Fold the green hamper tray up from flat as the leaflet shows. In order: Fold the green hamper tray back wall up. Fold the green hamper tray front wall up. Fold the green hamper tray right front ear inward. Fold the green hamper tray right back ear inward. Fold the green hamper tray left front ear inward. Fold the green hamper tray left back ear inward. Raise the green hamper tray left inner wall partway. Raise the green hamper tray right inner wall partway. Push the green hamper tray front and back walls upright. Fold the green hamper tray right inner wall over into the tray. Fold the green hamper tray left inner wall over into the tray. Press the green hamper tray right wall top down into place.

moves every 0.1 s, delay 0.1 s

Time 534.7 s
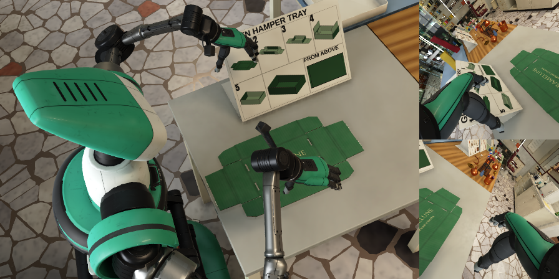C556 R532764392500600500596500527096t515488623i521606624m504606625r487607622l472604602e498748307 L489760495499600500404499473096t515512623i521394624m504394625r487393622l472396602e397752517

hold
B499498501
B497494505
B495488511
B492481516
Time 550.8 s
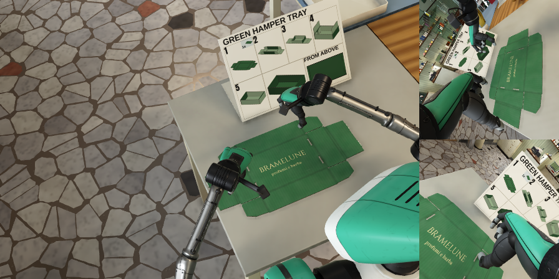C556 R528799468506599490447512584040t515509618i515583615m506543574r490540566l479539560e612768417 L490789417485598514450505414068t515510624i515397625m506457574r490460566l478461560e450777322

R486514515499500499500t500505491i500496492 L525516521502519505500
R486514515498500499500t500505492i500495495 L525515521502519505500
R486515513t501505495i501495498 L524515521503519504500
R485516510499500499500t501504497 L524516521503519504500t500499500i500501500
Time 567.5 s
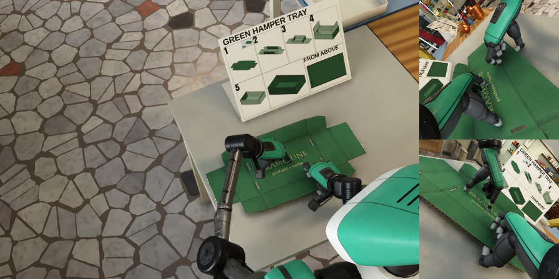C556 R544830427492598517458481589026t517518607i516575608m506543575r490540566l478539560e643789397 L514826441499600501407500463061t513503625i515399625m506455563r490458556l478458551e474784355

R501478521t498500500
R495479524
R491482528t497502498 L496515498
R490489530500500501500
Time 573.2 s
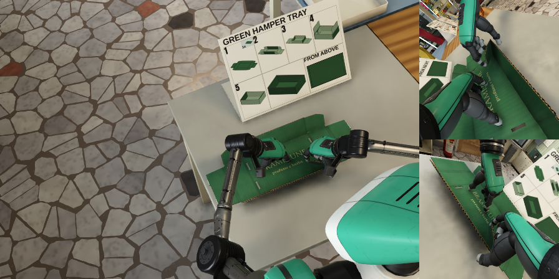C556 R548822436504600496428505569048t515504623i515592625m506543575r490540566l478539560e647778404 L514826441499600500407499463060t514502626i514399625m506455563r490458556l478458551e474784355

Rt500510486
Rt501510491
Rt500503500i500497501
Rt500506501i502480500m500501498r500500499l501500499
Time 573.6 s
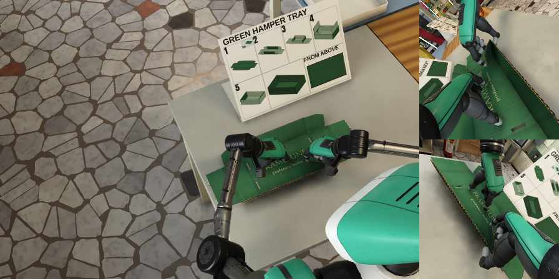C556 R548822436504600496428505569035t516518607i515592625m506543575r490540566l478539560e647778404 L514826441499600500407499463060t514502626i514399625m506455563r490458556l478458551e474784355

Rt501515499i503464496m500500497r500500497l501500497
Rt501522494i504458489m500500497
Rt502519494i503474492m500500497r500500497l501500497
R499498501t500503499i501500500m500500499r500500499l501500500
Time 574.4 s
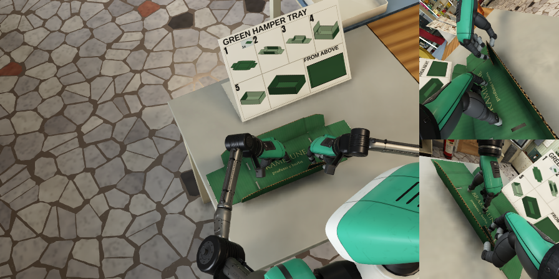C556 R549819436504600496428505569015t516526610i517569625m506543572r490540564l479539558e648777404 L514826441499600500407499463060t514502626i514399625m506455563r490458556l478458551e474784355

R509466514500496500500t500497505i500504501
R506473524500492501500t498498505
R498485537501487502500t499494509i499509500m500500501r500500501l500500501
R490494546502485503500t499487509i499511499
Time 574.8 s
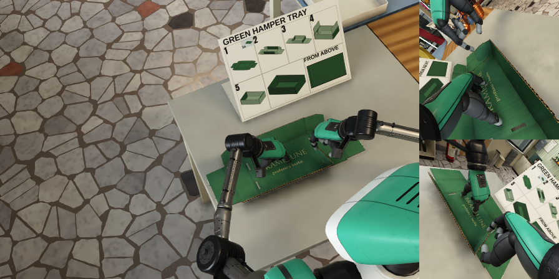C556 R551805445504600497422505562024t516521616i516576627m506543572r490540564l479539558e647771408 L514826441499600500407499463060t514502626i514399625m506455563r490458556l478458551e474784355

R488498548502484503500t499486506i499511499m500500501r500500501e480495512
R488498549502484504500t499489502i499507499m500500501
R489498549503484504500i499504499
R489501548503485504500t500497500i500503499
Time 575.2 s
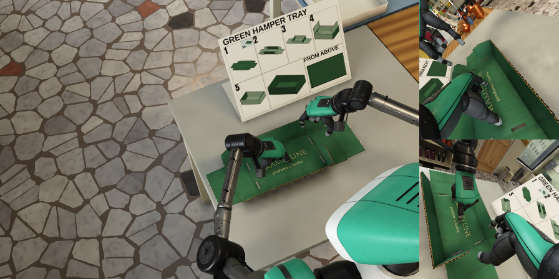C556 R546804465499600499409500542045t515505624i515588626m506543574r490540565l479539559e636769413 L514826441499600500407499463060t514502626i514399625m506455563r490458556l478458551e474783355

R489504549502485503500i500502500
R490508545501487502500
R492513537501489501500
R493516531501491500500
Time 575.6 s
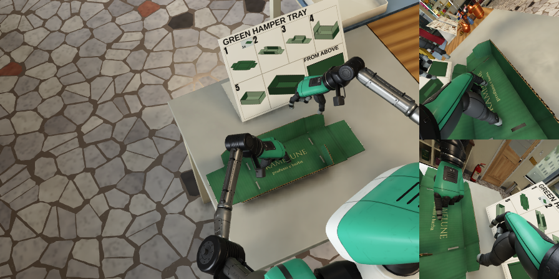C556 R541805481495600500403496524049t515503624i515591626m506543574r490540566l479539559e622766417 L514826441499600500407499463060t514502626i514399625m506455563r490458556l478458551e474783355

R495525523501494500500
R496536514
R500535500
R504522485501500499500
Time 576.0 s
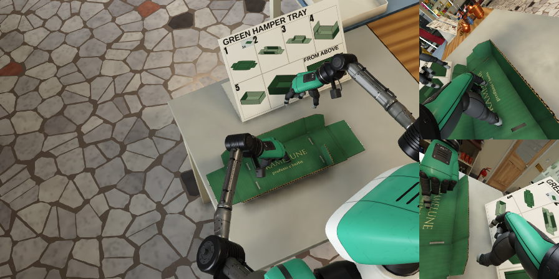C556 R539817491495600500401495515049t515503624i515591626m506543574r490540566l479539559e604763417 L514826441499600500407499463060t514502626i514399625m506455563r490458556l478458551e474783355

R508513477501501499500
R511507474500506500500e549522490
R510503474499511500500
R505502475499514500500t501499500
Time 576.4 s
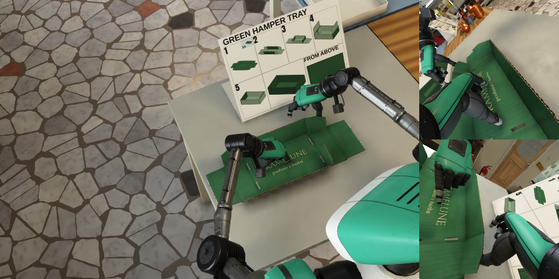C556 R542821483495600501402495518049t514504624i515591626m506543574r490540566l479539559e619771415 L514826441499600500407499463060t514502626i514399625m506455563r490458556l478458551e474783355

R497501477499516500500
R489501480499517500500
R483501483499518500500
R480501489500518500500
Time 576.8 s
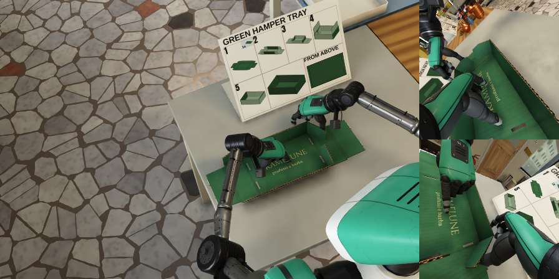C556 R541821472496600502410495543049t514503624i515591626m506543574r490540566l479539559e632775411 L514826441499600500407499463060t514502626i514399625m506455563r490458556l478458551e474783355

R481502495500517500500m500500501
R489503498499515500500
R496504500499513500500t502500501
R497504503500510500500
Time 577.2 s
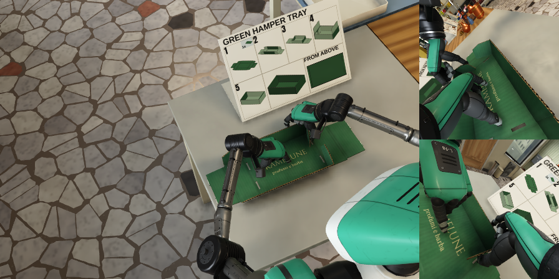C556 R536821469496600503421495561050t514502624i515591626m506543574r490540566l479539559e629777411 L514826441499600500407499463060t514501626i514399625m506455563r490458556l478458551e474783355

R495504505500506500500t502501500m500500501
hold
R498503502499501499500
Rt501501500
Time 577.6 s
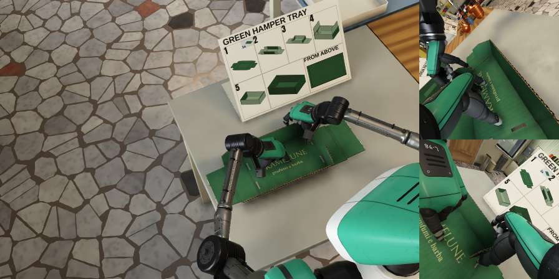C556 R535821470496600504427494569050t515502624i515591626m506544574r490540566l479539559e628778411 L514826441499600500407499463060t514501626i514399625m506455563r490458556l478458551e474783355

Ri500497496
Rt499500500i500492488
Ri501489483
Ri501490487
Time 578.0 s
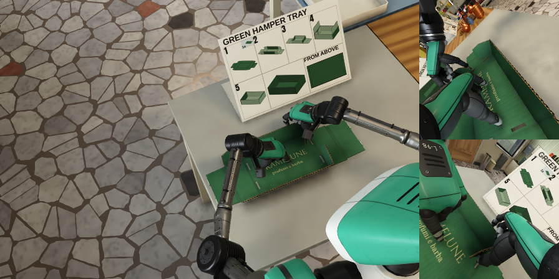C556 R535821470497600504428495569047t515502624i515585621m506544574r490540566l479539559e627778411 L514826441499600500407499463060t514501626i514399625m506455563r490458556l478458551e474783355

Rt501500500i502490494
Rt501501500i501490498
Ri502489500
Rt501515500i501495498m500500499
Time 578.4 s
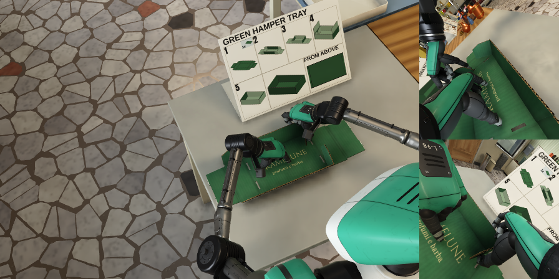C556 R535821470496600504428495569042t514501624i517572608m506543574r490540566l479539559e627778411 L514826441499600500407499463060t514501626i514399625m506455563r490458556l478458551e474783355

Rt502532497i502488494m500500497r500500498l500500498
Rt504544491i504482489m500500497r500500497
R500502501t502521497i502488494m500500499r500500498
R501497501t499485503i499503502m500500502r500500501l500500501
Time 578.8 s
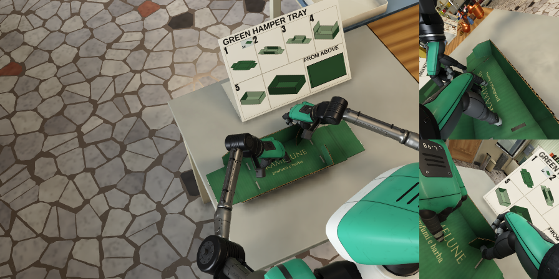C556 R534822470497600504428495569009t516529622i519563604m506543570r490540564l479539558e627778411 L514826441499600500407499463060t514501626i514399625m506455563r490458556l478458551e474783355

R502489501t498472505i498510505r500500502l500500502
R505478501t495476504i498511504m500500502r500500502
R509470499500499500500t496488501i499507501m500500502
R514466497500496500500t499494500i499504500
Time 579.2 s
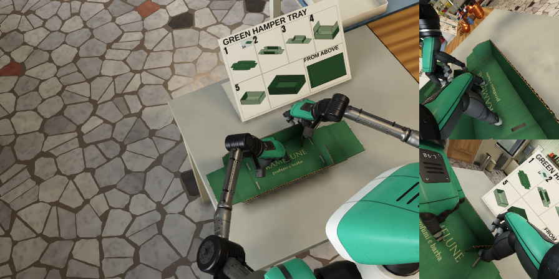C556 R536815470497600504428495569033t513509626i517570608m506543572r490540565l478539559e630775412 L514826441499600500407499463060t514501626i514399625m506455563r490458556l478458551e474783355

R515470496500494500500t503492500i498510503e517486503
R509483498t503488499i498516516
Rt501492498i499513516m500501501
Rt500498499r500500501
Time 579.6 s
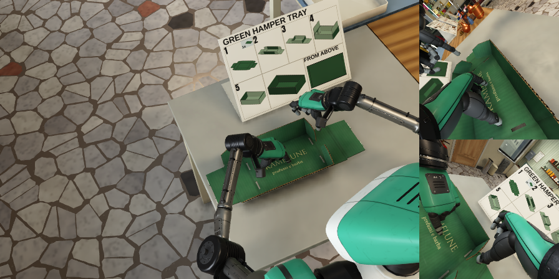C556 R541805469496600504424495565052t515497626i514586620m506543573r490540565l478539559e635772412 L514826441499600500407499463060t514501626i514399625m506455563r490458556l478458551e474783355

Rt500502499i500503503
Rt500503500i500502501
R503500499499503500500t500499500i500506501 L495503497498498501500t502485502i502520504m500501501r500499501l501501501
R510501494499510500500t500499500 L490484496499493499500t502470501i502535503
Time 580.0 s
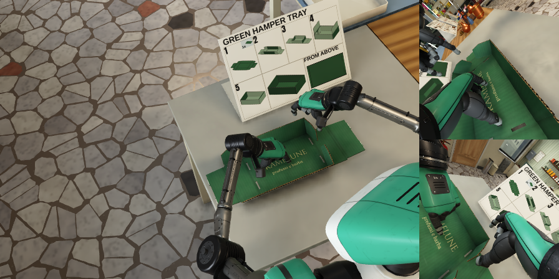C556 R541805469497600503424495565053t515499625i515591625m506544574r490540566l478539559e635772412 L514826441499600500407499463059t514501626i514400625m506455563r490458556l478458551e474783354

R516502490499515499500t500497500i500506500 L485467494500487498500t503460498i503544499
R519502487498518498500t500497500i500505500 L483459490501483499500t502469495i503531495r500500499
R520501485498518498500t500494499i500506499 L481464483500481500500t501490497i501507497m500499498r500499498l500499499
R521502486498518499500t500495499i500505499 L479470479499481500500t499540499i498456499m500501510r500503509l500502508
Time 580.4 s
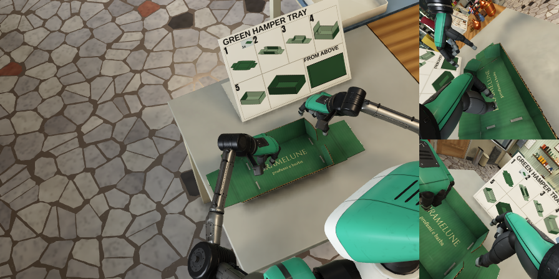C556 R548806465498600502441497580062t515495625i515600626m506544574r490540566l478539559e641773410 L507813438500600500416500445000t517460624i518448626m506456564r490457557l478459551e465782347

R519506487498517499500t500495499i500503499 L478475474499481500500t498537500i497459500m500501511r500503510
R516513490498515499500t500496499i500505499 L476484466498481501500i499474498e473494464
R511523492498511498500 L475491459496481502500i500496498
R506537496 L475494455495481502500t500492500i500507501m500500499r500499500l501500500
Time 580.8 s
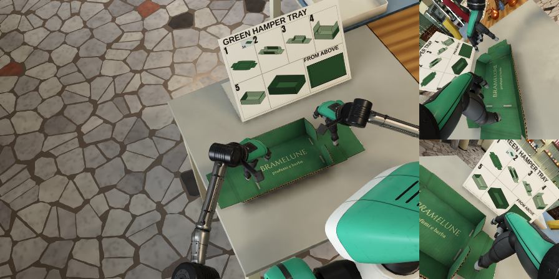C556 R556810460500600500461500592070t515489623i515604624m506544574r490540566l478539559e645775407 L498804424498600498435498424049t515496624i515408625m506456574r490460566l478461559e455780331

R497540497 L475495454496481502500t500501500i499501500m501500500l501500500
R487528495500500500500e490509499 L475495454496481502500i500499500m500500501
R479511492 L478495453495483502500m500500501
R476502492 L485495450493488502500
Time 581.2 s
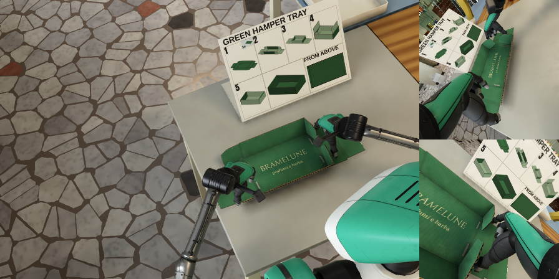C556 R553822458501600500463501593072t515488623i515605624m506544574r490540566l478539559e641779406 L488801405496600493459492409048t515496624i515410626m506456574r490459566l479461559e446772310

R477502491 L492496456493493502500
R478501492 L497498476
R484495495500499500500t500501500i500499500 L499500493498499500500
R498482500500495500500i500499501
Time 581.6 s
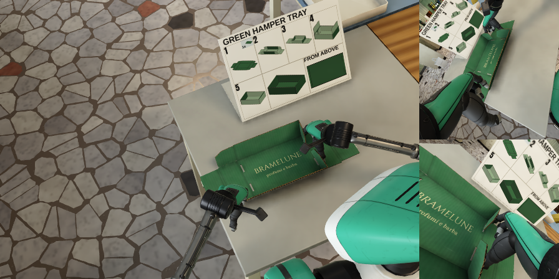C556 R545823455500600500463500593072t514488623i515605624m506544574r490540566l478539559e635781407 L486800390495599486468485406049t515497624i515409626m506456575r490459566l479461559e443763300

R506471502500491500500t500503501i500497501
R504470501500486500500t500504501i500496501
R498474498500482500500t500505502i500494502
R495475498500480500500t500509502i500491502m500500499r500500499
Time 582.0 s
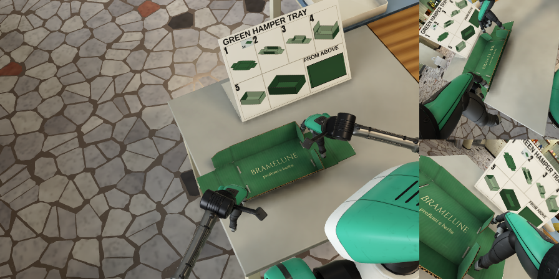C556 R544812455501600500449500586066t515492624i515601625m506544574r490540566l478539559e637776409 L486800390495599485468484406049t515497624i515409626m506456575r490459566l479461559e443763300

R495479498500483500500t501513502i501486502m500500497r500500497l501500497e504487505
R498488499t501518502i501482502
R500496500500498501500t500495499i500505499m500500501r500500501l500500501
Ri500512498l500500502
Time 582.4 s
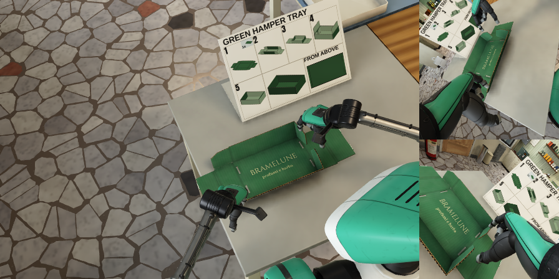C556 R543805454501600500434501575042t515508627i516584628m506544572r490540564l479539557e638773410 L486800390495599485468484406049t515497624i515409626m506456575r490459566l479461559e443763300

hold
Rt500496499l500500501
hold
R501500499
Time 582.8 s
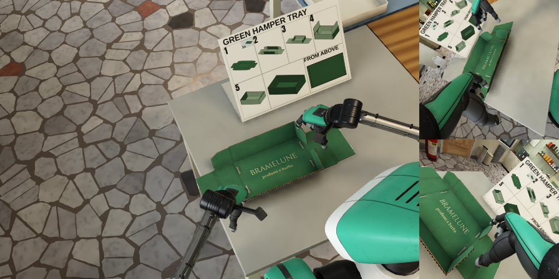C556 R543805454500600500434500575061t515495625i515598625m506544574r490540566l479539559e639773410 L486800390495599485468484406049t515497624i515409626m506456575r490459566l479461559e443763300

hold
hold
hold
R495498498500492500500i500499500 L500502500
R491496496500484500500t500505501i500493501r500500499l500500499 L500504500
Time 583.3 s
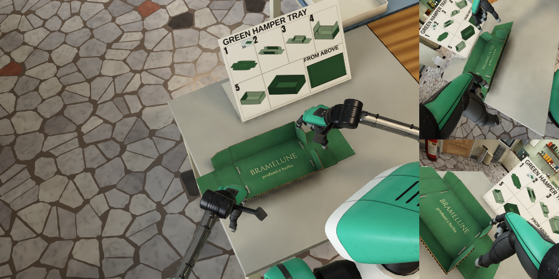C556 R543805454500600500434500575061t515495625i515598625m506544574r490540566l478539559e639773410 L486800390495599485468484406049t515497624i515409626m506456575r490459566l479461559e443763300

R489494496501481501500t500501500i500498500r499500500l501500500 L500506500
R489494497501482501500t500503501i500496501 L499506501
R489494496500482501500t500513501i500487501m500500498r500501498l500500499 L499506501
R489495496500481501500t500502499i500499499m500500501r501500500l500500501 L500506501
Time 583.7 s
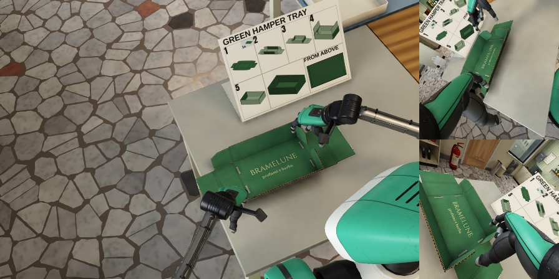C556 R538803452500600501416500554056t515498625i515593626m506544574r490540566l479539559e637772412 L485803390495599485468484406049t515497624i515409626m506456575r490459566l479461559e444763300

R490495496500481501500r500500501l500500501 L500506500500501500500
R490495496501481501500t500495499i500505499 L500505500
R489495496501482501500t500499500i500502500
R489496496500482501500t500502500i500499500 L500501500
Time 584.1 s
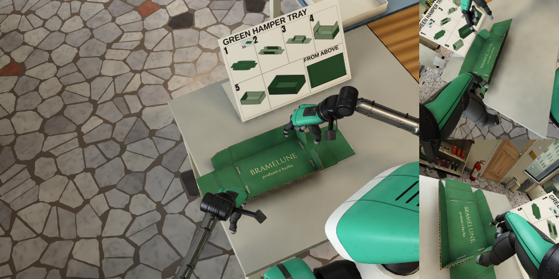C556 R535802451499600500405499531053t515500625i515592625m506544575r490540566l479539560e634771413 L485805390495599485468484407049t515497624i515409626m506456575r490459566l479461559e444764300

R490495496500481501500t500504500i500495500m500500499r500500499l500500499
R490496496500481501500t500500499i500499500r501500500
R490502496500482500500t500499500i500501500r501500500
R491509496500482499500t500497500i500505500r500500501l501500500
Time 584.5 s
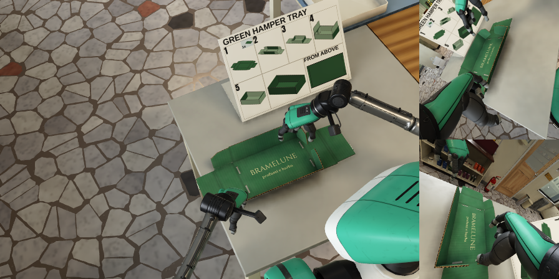C556 R530800449497600500400497504049t515503625i515589625m506544574r490540566l478539559e628770414 L485805391495599485468484407049t515497624i515409626m506456575r490459566l479461559e444764300

R491518497501482498500m500500501r499500500
R492525497501482497500t500498500
R493530497501483497500t500498500i500502500e481502501
R494533497501485497500t500498500e483503500
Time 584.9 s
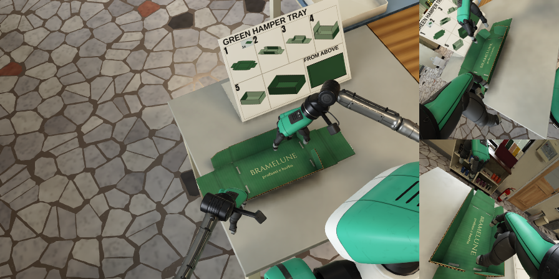C556 R526807447500600500403500478054t515500625i515594625m506544574r490540566l479539559e620771415 L485805391495599485468484407049t515497624i515409626m506456575r490459566l479461559e444764300

R496540498501491498500
R499546499
R501538500500500500500
R501525500
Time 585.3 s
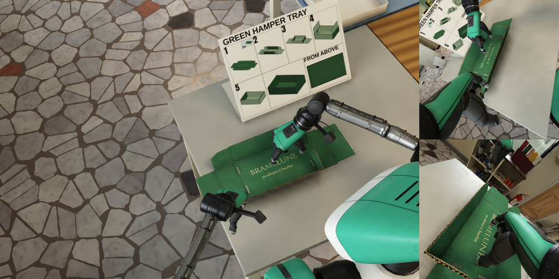C556 R525824446503600501407503464057t515498624i515596625m506544575r490540566l479539559e615775413 L485805391495599485468484407049t515497624i515409626m506456575r490459566l479461559e444764300

R500512500 L500499500
Ri499501500
hold
hold
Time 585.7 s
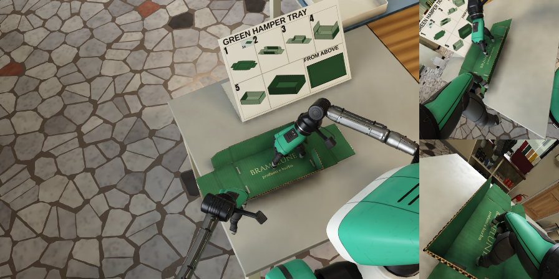C556 R525828446501600501407501464057t515497624i515595625m506544575r490540566l479539559e614777412 L486805390495599485468484407049t515497624i515409626m506456575r490459566l479461559e444764300

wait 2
Rt500501500i499502500 L499500502
L499500503
Rt500502500i499503499
Ri500503499
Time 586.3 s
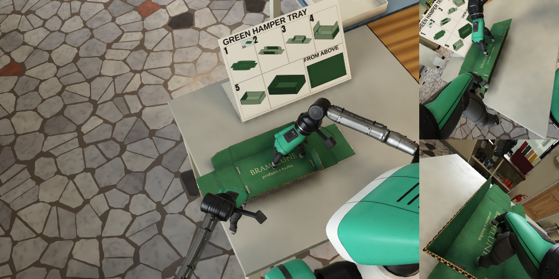C556 R525828446500600500407501463057t515497624i515595626m506544575r490540566l479539559e614777412 L485805391495599485468484407049t515497624i515409626m506456575r490459566l479461559e444765300

hold
Ri500503500
L499513501503497499500
L500534500508492498500
Ri499503499 L499540505509492497500
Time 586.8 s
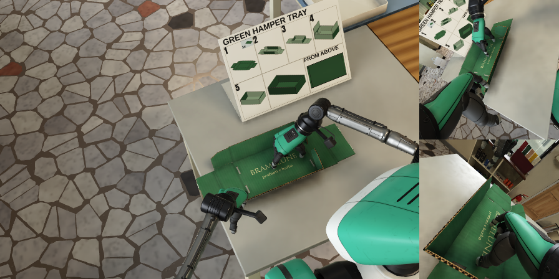C556 R525828446501600500407501464057t515497624i515595626m506544575r490540566l479539559e614777412 L485807391496599487469486406049t515497624i515409626m506456575r490459566l479461559e444764299

L496528519
Rt501502501 L492514531
L489505534
Ri500504500 L491502533
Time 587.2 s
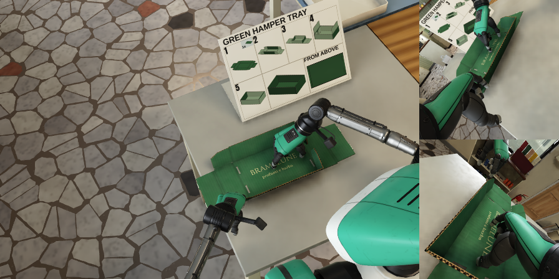C556 R525828446501600501407501464057t515497624i515595625m506544575r490540566l479539559e614777412 L483819399499600494476494403049t515497624i515410626m506456575r490459566l479461559e447773302

L498501531500498500500
L507500529500497501500
Ri500503499 L515500526501496501500i499498499
Rt500506501i500495501m500500498r500500499l500500499 L522500522501495500500
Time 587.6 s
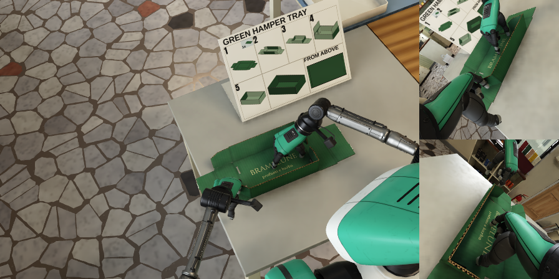C556 R525828446501600501407501464057t515498625i515595626m506544575r490540566l479539559e614777412 L483819410499600494478494403049t515497624i515411626m506456575r490459566l479461559e451779311

Rt500513501i500488501m500500497r500500497l500500497 L525500515500495500500
Rt500517501i500484501m500500497 L531502513500495500500i500498500
Rm500500497r500500497l501501497 L539504515500494500500
Rt501514501i501487501m500500497r500500497 L537504513500494500500
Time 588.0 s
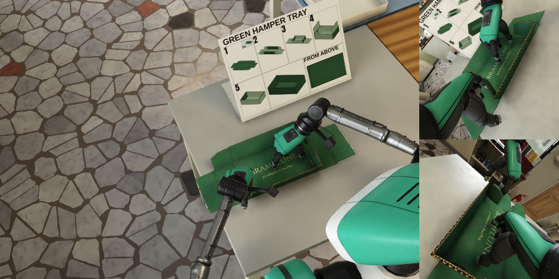C556 R525828446501600501407501463054t515500625i515593626m506544572r490540564l479539557e614777412 L493819417500600495485495401050t515497624i514409625m506456575r490459566l479461559e456786321

Rt501508500i501491500m500500497l501501498 L523502505500495500500
Rt500504500i500494500m500500497r500500497l500500498 L509501499500497500500
Rt500501500i500496500m500500497l500500498 L502501499500498500500i500501500
Rt500499500i500498501m500500497r500501498l500501498
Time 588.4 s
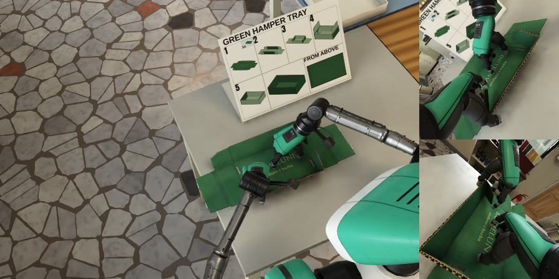C556 R524827446501600501407502463050t515504625i515593626m506544568r490540560l479540554e614777412 L503820420500600495493495400050t515497624i514408625m506456575r490459566l479461559e462791327

Ri500499501m500500499l500501500
Rt500498500m500500501r500501501l500500502 Lt501497497i501506493
Rt500497500i500501500m500500503r500501502 Lt501491490i501512484
Rt500496500m500500504r500500503l501499503 Lt501488483i501511484
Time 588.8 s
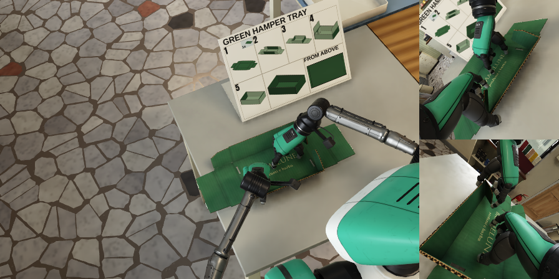C556 R524827446501600501407501464050t515504625i515593626m506544566r490541559l478541554e614777412 L504820420500600495494495400047t515496624i515411624m506456575r490459566l479461559e462791327

Rr500500503 Lt500491486i501510490
Rm500500503 Lt499493498i500503502m500500499
Rt500495499r500500502l500499501 Lt499489506i501511502m500500497r500500498l500500498
Lt502478503i503519497r500500497
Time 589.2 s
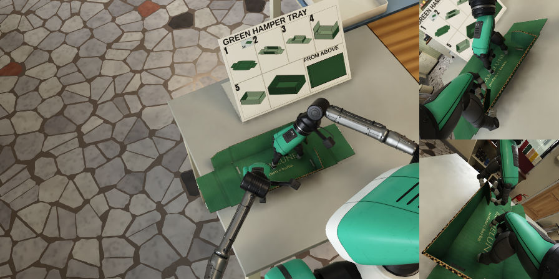C556 R524827446501600501407502464050t515504625i515593626m506544571r490541563l479540557e614777412 L504820420500600495494495400029t516484611i516424611m506456574r490459566l479461559e462791327

Rl500500501 Lt503475497i504522492m500500497r500500497l500500497
Ri500501500 L499499501t501493497i501504498m500500499r500500499l501500500
Rm500500501 L499495501t498514499i497485504m500500502r500500502l500500502
L497486502t498516502i497484507m500500502l500500502
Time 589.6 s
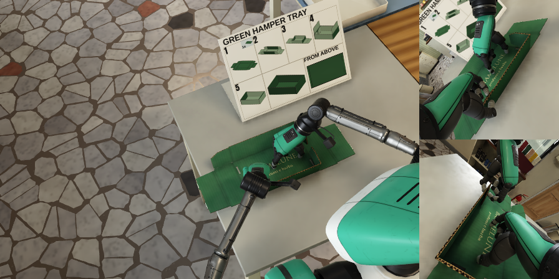C556 R525828446501600501407501464053t515501625i515593626m506544572r490541564l479539558e614777412 L503820420500600495494495400003t518467613i519441607m506456571r490459563l479461557e462791327

Rl500500501 L494476503t497513504i498488506
L489469504500502500500t498506504i500495505
Rr500500501 L483466506500505500500t500504505i500496506
L480473515500508500500t500507508i499491511m500500501r500500501
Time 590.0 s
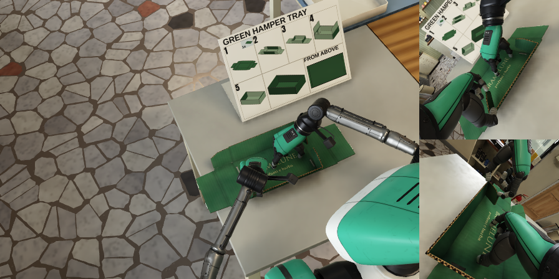C556 R525828446501600501407501464053t515501625i515594626m506544572r490541564l479539558e614777412 L501810420500600495493495400029t515484616i516424615m506456573r490459565l479461559e460788329

L479486531501512499500t501510507i500490508l500500501
L478496542503515499500t503508504i500492504m500500501
L477499546504516499500t500505500i500496500
L477499546504516499500t499503500i500497500
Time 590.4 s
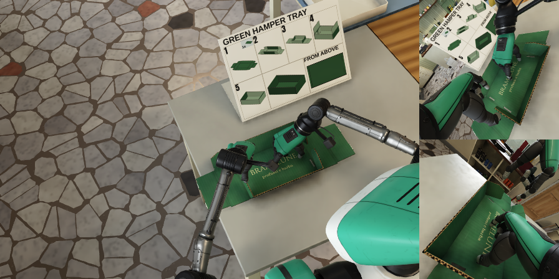C556 R525828446501600501407501464053t515501625i515594626m506544572r490541565l479539559e614777412 L491803433500600498473498404045t517494625i515412626m506456574r490459566l479461559e459782338

L478499546504516499500
L478501545504515499500i500499500
L477504545503514499500
L478509541502513500500
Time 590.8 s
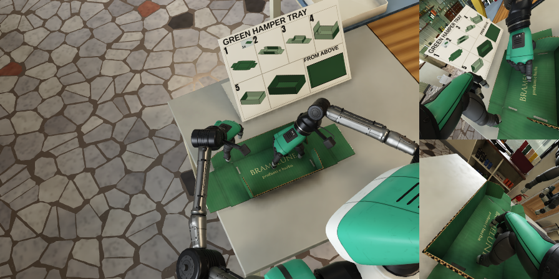C556 R525828446501600501407501464053t515501625i515594626m506544572r490541565l479539559e614777412 L481802452503600503452504413049t515497625i515410625m506456574r490459566l479461560e465775353

L481513535501511501500
L484517529501509501500
L488526521501506501500
L493537512
